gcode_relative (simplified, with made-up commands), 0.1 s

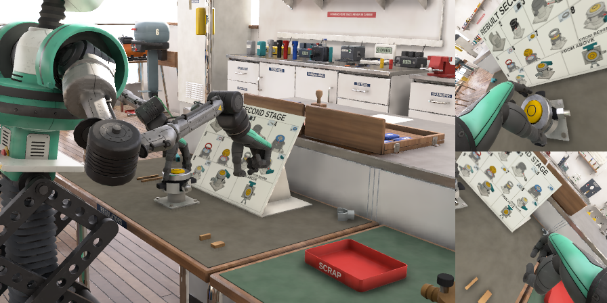R 399 -346 157, -1 -1 -100, 97 26 -2, 5, tips 17 32 106, 18 62 108, 7 43 74, -10 40 66, -21 39 59. L 401 -2 93, 1 1 -100, -89 -45 -1, 92, tips 15 7 125, 24 -101 126, 6 -101 125, -10 -40 66, -21 -39 60. Base. Camera -433 -1445 545, 56 80 -23, 82 -57 1

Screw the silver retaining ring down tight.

T1 G91 G1 X0.0 Y0.0 Z0.0 A0.0 B0.0 C0.0 S5.1
T2 G91 G1 X0.0 Y0.0 Z0.0 A0.0 B0.0 C0.0 S90.4
T2 M100 (thumb) 0.0 -2.0 0.0
T2 M100 (index) -0.7 2.4 0.0
T2 M100 (middle) 0.3 2.7 0.1
